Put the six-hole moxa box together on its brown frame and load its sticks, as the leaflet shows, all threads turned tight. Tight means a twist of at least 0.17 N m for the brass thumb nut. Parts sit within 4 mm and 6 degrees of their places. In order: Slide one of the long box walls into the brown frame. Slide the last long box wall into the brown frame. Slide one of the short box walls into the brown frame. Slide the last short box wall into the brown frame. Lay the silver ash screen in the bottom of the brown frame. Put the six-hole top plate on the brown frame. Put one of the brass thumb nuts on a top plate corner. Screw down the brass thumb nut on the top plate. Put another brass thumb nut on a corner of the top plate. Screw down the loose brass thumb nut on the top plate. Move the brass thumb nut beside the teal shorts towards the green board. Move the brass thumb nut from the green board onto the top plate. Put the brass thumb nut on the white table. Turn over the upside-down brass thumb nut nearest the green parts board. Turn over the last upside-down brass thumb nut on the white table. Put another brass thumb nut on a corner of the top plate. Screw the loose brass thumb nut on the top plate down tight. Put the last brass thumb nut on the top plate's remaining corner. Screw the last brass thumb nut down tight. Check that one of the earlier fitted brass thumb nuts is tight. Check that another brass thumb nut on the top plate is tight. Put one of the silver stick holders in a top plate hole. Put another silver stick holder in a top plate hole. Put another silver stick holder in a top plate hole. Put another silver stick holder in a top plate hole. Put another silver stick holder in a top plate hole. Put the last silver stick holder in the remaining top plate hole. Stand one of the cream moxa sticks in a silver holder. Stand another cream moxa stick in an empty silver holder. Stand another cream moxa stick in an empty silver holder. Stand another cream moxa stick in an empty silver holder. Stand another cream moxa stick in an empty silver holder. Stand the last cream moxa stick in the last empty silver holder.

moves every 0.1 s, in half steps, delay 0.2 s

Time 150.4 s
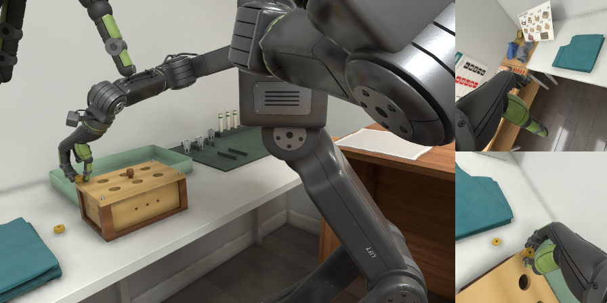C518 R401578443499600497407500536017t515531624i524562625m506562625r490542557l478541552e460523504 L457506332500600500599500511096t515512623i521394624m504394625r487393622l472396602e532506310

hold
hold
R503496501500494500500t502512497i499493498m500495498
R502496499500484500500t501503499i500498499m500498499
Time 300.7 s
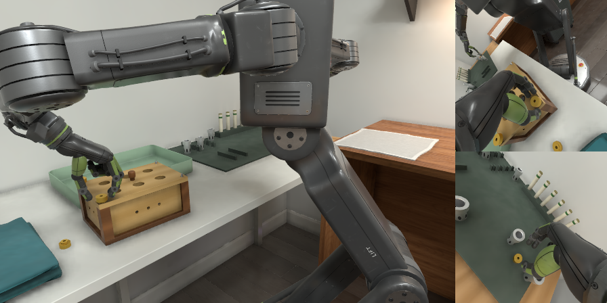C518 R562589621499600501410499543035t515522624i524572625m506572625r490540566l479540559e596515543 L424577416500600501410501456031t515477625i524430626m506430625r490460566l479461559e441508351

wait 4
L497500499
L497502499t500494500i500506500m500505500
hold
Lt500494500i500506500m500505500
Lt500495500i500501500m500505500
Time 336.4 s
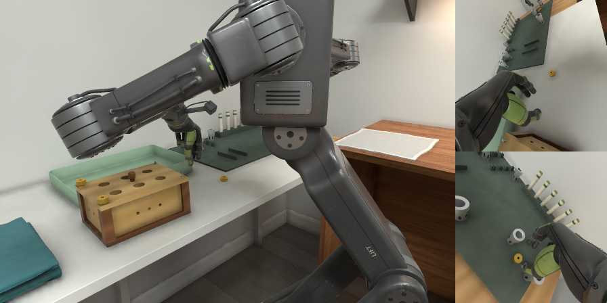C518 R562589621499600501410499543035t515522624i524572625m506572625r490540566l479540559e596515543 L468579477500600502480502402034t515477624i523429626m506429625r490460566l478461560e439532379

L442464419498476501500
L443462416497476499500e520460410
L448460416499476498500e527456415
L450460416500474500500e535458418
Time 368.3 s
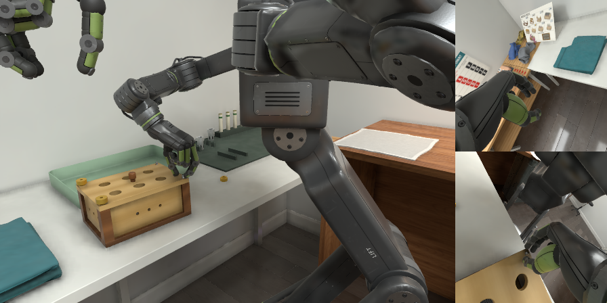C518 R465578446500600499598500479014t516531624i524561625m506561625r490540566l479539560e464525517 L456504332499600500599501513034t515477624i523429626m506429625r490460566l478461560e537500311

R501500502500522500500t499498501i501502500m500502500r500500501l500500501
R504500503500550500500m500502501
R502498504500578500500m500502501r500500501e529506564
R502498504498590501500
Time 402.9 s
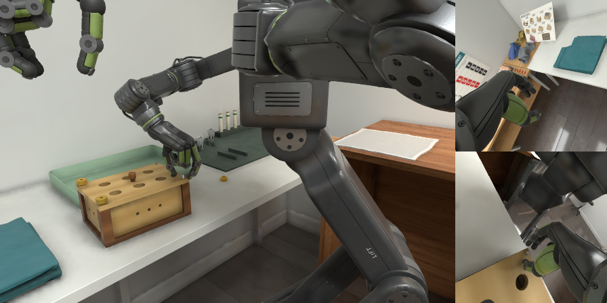C518 R465578445499600499598501479026t515526624i524567626m506568625r490540566l479539560e464525517 L456504332499600500599501513034t515477624i523429626m506429625r490460566l478461560e537501311

Rt500504500m500495500
Rt500501500m500499500
Rt500507498i500495499m500497499r500500498l500500499
Rt500503499i500498499m500498499r500500499
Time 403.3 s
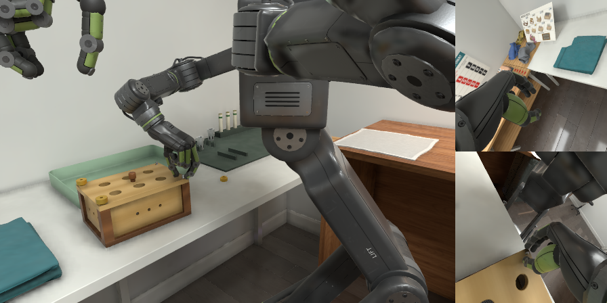C518 R465578445499600499598501479015t515532624i524561626m506561625r490540566l479539560e464525518 L456504332499600500599501513034t515477624i523429626m506429625r490460566l478461560e537501311

Rt500507498i499496499m500496499r500500498l500500498
R501498502500508500500t500498501i500502500m500501501r500500501l500500501
R501498502500522500500
R503500501500550500500i501503501m500502501
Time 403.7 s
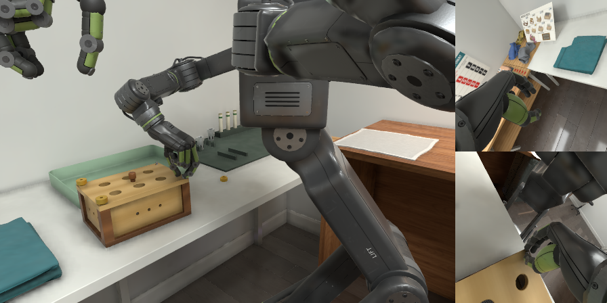C518 R465578445499600499598501478006t515537623i523557625m506559624r490540565l479539558e464525518 L456504332499600500599501513034t515477624i523429626m506429625r490460566l478461560e537501311

R502500504500578500500e531508563
R502498504498590501500
R502498504498592501500
R503498501498592501500e541498565
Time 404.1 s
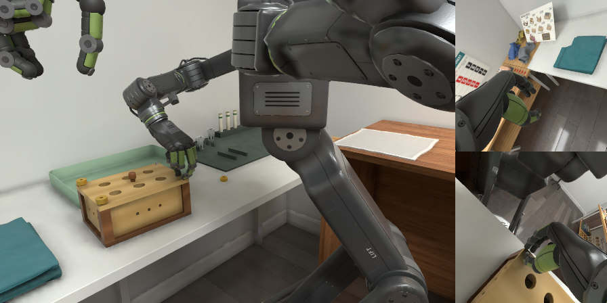C518 R465578446499600499579501438012t515534624i524560626m506561625r490540566l478539560e468527526 L456504332499600500599501513034t515477624i523429626m506429625r490460566l478461560e537500311

R503498501498590501500
R503498501498588501500
R504498500497588499500e542528531
R504500500499588498500e545556514
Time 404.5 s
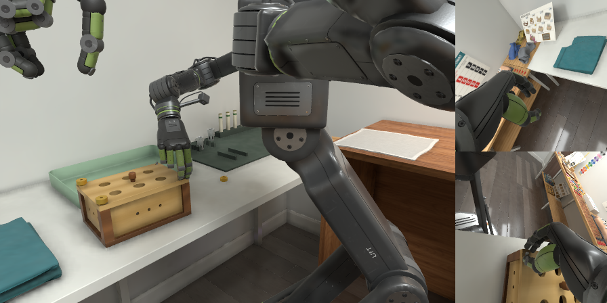C518 R465578446498600499521499402012t515534624i524560626m506561625r490540566l478539560e477527540 L456504332499600500599501513034t515477624i523429626m506429625r490460566l478461560e537501311

R501500502500590500500
R499498503498582501500
R501498502498570501500
R500498500500544500500
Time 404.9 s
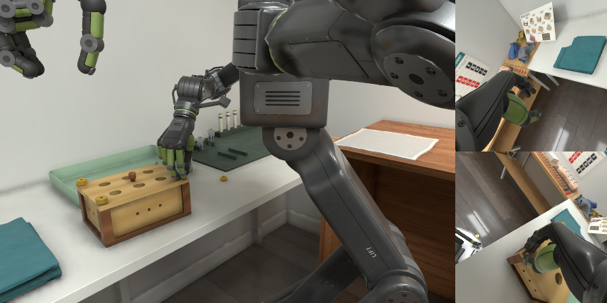C518 R466578446499600498457498410012t515534624i524560626m506561625r490540566l478539560e486536544 L456504332499600500599501513034t515477624i523429626m506429625r490460566l478461560e537500311

hold
R499500503
hold
hold
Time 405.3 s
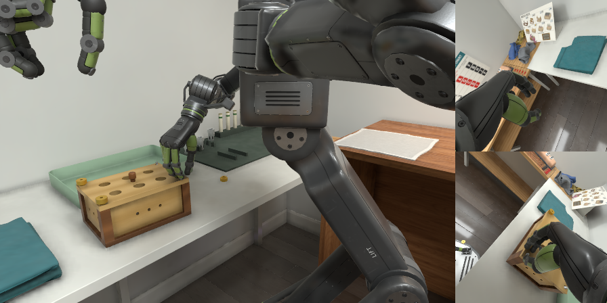C518 R466578445499600498435498424012t515534624i524560626m506561625r490540566l478539560e489543541 L456504332499600500599501513034t515477624i523429626m506429625r490460566l478461560e537500311

hold
Rt500490500i500509500m500509500
hold
hold
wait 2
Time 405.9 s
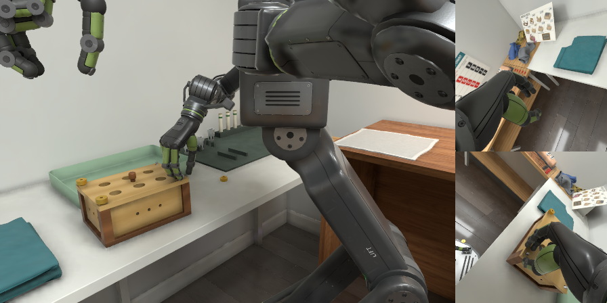C518 R466578446499600498435498424026t515527624i524567626m506567625r490540566l478539560e489543541 L456504332499600500599501513034t515477624i523429626m506429625r490460566l478461560e537500312

hold
R501496502
R501488502
R501482502
R499478503
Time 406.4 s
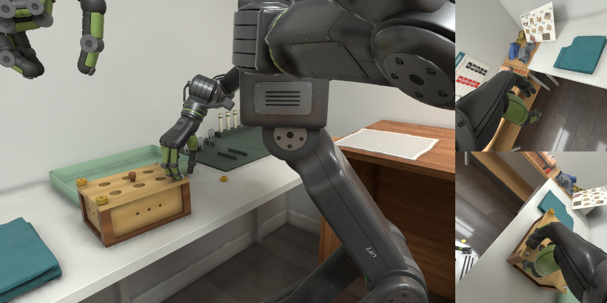C518 R466577446499600498435498424031t515524624i524569626m506570625r490540566l478539560e489543541 L456504332499600500599501513034t515477624i523429626m506429625r490460566l478461560e537500312

R499480503500482500500
R501490502503442501500
R499496503503414501500
R497496504499406498500
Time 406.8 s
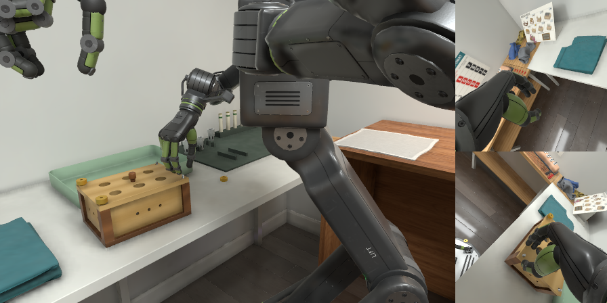C518 R466573446499600498445498417031t515524624i524569626m506570625r490540566l478539560e487540542 L456504332499600500599501513034t515477624i523429626m506429625r490460566l478461560e537500312

R496496502497420499500
R498496501497458499500
hold
R501498502500498500500
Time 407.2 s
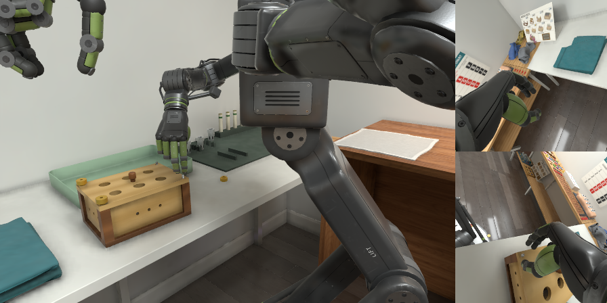C518 R465573446498600499502499400031t515524624i524569626m506570625r490540566l478539560e481529544 L456504332499600500599501513034t515477624i523429626m506429625r490460566l478461560e537500311

R501500502
hold
hold
R501506502
R500516504
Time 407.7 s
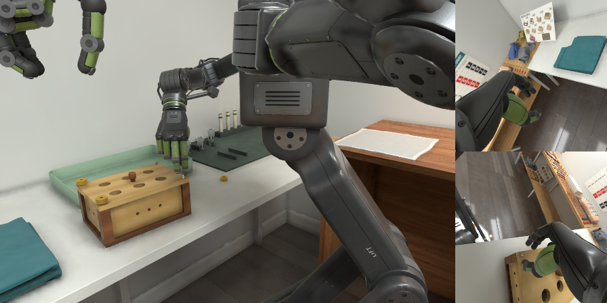C518 R465573446499600499504499400031t515524624i524569626m506570625r490540566l478539560e481528543 L456504332499600500599501513034t515477624i523429626m506429625r490460566l478461560e537500312

R500520504
R501518502
R501510502
hold
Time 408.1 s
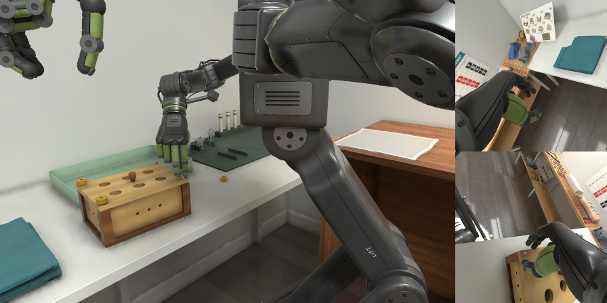C518 R465576446499600499504499400031t515524624i524569626m506570625r490540566l478539560e482530543 L456504332499600500599501513034t515477624i523429626m506429625r490460566l478461560e537500312

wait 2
R501500502
R501502502499500498500t500505500i500494500m500495500
hold
Rt500505500i500494500m500495500
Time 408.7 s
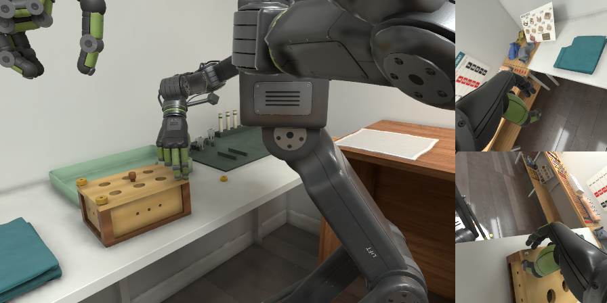C518 R465577446499600499504499400031t515524624i524569626m506570625r490540566l478539560e482531543 L456504332499600500599501513034t515477624i523429626m506429625r490460566l478461560e537500312

Rt500504500i500495500m500495500
Rt500503500
Rt500503501
Rt500502499i499498499m500498499l501500499
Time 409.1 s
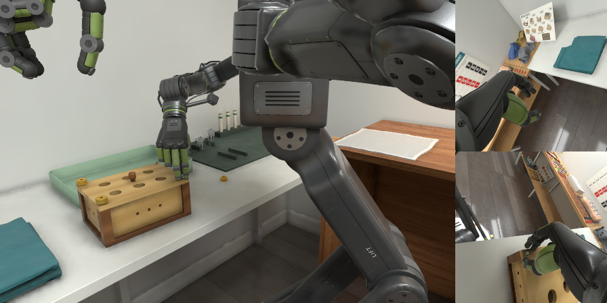C518 R465578446500600498504498400018t515529624i524562626m506563626r490540566l478539560e482531543 L456504332499600500599501513034t515477624i523429626m506429625r490460566l478461560e537500312

Rt500509497i499496498m500495498r500500498l501500498
R501498502500502500500t500501500i500501500m500499500r499500500l501500500
R501498502500512500500m500501501r500500501l500500501
R501498502500522500500r500500501l500500501
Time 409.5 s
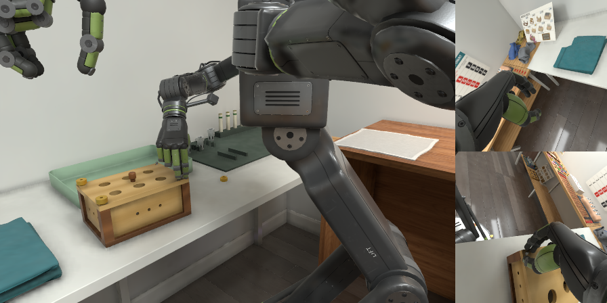C518 R465578446500600498504498400010t516534623i523558625m506559625r490540566l479539559e482531543 L456504332499600500599501513034t515477624i523429626m506429625r490460566l478461560e537500312

R501498502500532500500
R501500502500540500500
R501500502498542501500
R501498502498542501500
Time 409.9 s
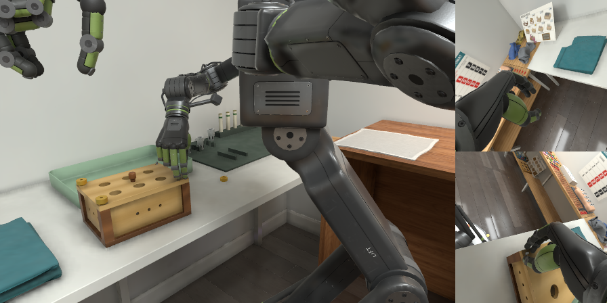C518 R465578446500600499489499401012t515533624i524561625m506560625r490540566l479539560e484532544 L456504332499600500599501513034t515477624i523429626m506429625r490460566l478461560e537500312

R503498501500544500500
R501498502500544500500
R500498500500542500500
R500500500500538500500
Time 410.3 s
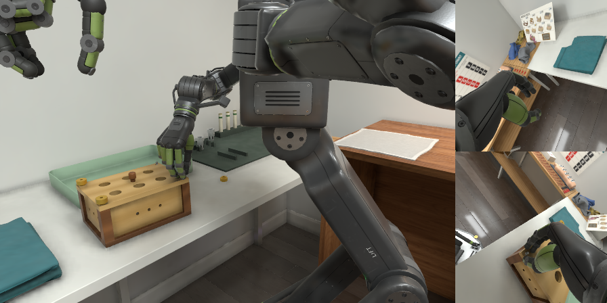C518 R465578446500600498458498409012t515533625i524561626m506560625r490540566l479539560e487538544 L456504332499600500599501513034t515477624i523429626m506429625r490460566l478461560e537500312

R501498502501524502500
R501498502
R501500502500500500500
R501500502
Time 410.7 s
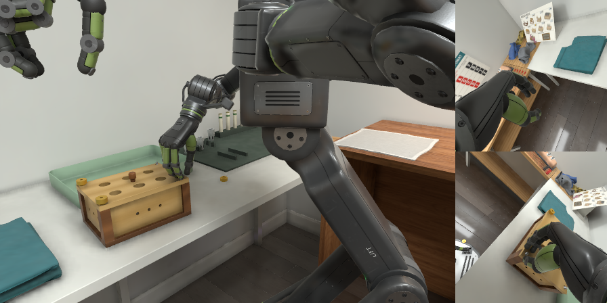C518 R465578446499600498435498424012t515533625i524561626m506560625r490540566l479539560e489543541 L456504332499600500599501513034t515477624i523429626m506429625r490460566l478461560e537500312

Rt500495500i500505500m500506500
Rt500491500i500509500m500510500
hold
hold
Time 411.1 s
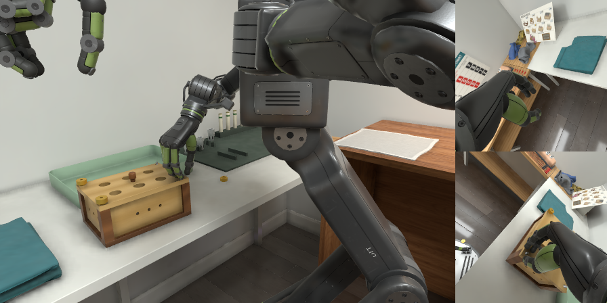C518 R465578446499600498435498424018t515531625i524563625m506563625r490540566l479539560e489544541 L456504332499600500599501513034t515477624i523429626m506429625r490460566l478461560e537500312

hold
hold
hold
R501492502
R501484502
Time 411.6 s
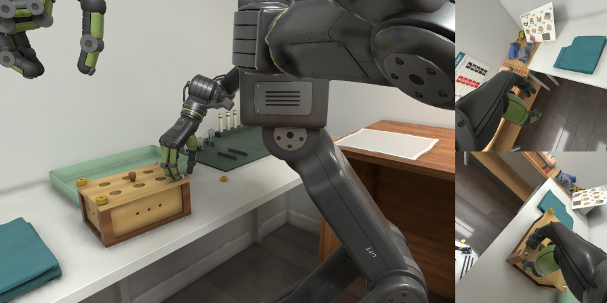C518 R465578446499600498435498424031t515524624i524570626m506570625r490540566l479539560e489544541 L456504332499600500599501513034t515477624i523429626m506429625r490460566l478461560e537500312

R501478502
R501480502500492500500
R499486503502458499500
R499494503502422499500
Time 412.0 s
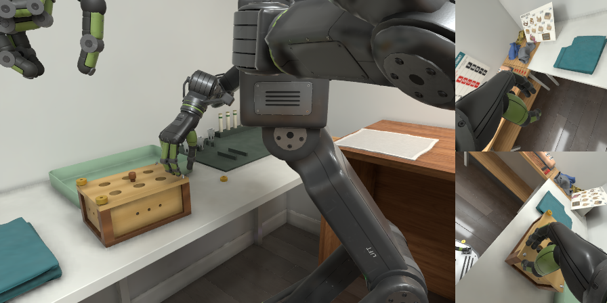C518 R466574446499600498436498423031t515524624i524570626m506570625r490540566l479539560e488542541 L456504332499600500599501513034t515477624i523429626m506429625r490460566l478461560e537500312

R497496504500406500500
R497496504497410499500
R498496501497442499500
R500498500497478499500
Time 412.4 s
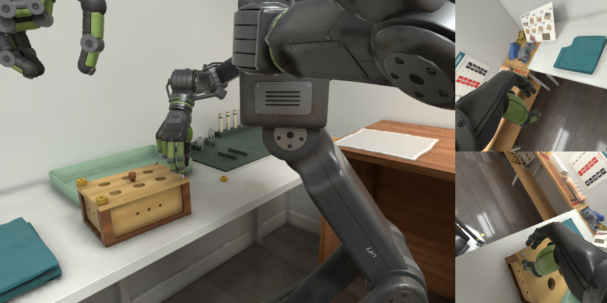C518 R465573446499600499487499401031t515524624i524570626m506570625r490540566l479539560e484532544 L456504332499600500599501513034t515477624i523429626m506429625r490460566l478461560e537500311

R501498502
hold
hold
hold
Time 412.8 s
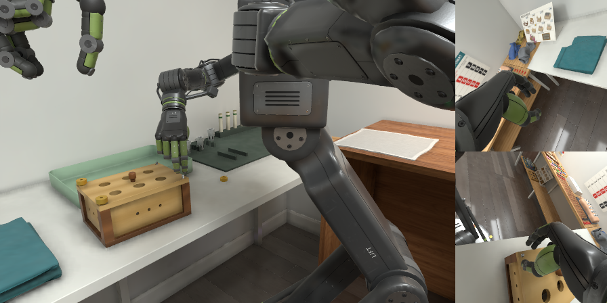C518 R465573446499600498504498400031t515524624i524570626m506570625r490540566l479539560e481529544 L456504332499600500599501513034t515477624i523429626m506429625r490460566l478461560e537500312

R501508502
R501518502
R501520502
R501518502
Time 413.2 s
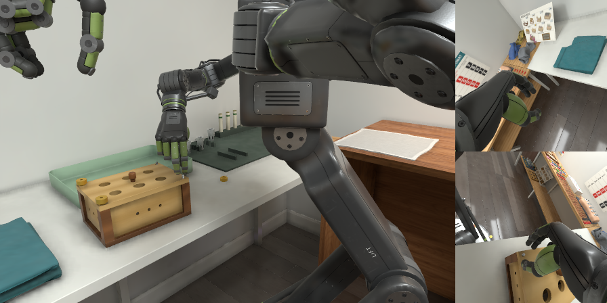C518 R465574446500600498504498400031t515524624i524570626m506570625r490540566l479539560e481529544 L456504332499600500599501513034t515477624i523429626m506429625r490460566l478461560e537500312

R501510502
hold
hold
R501500502
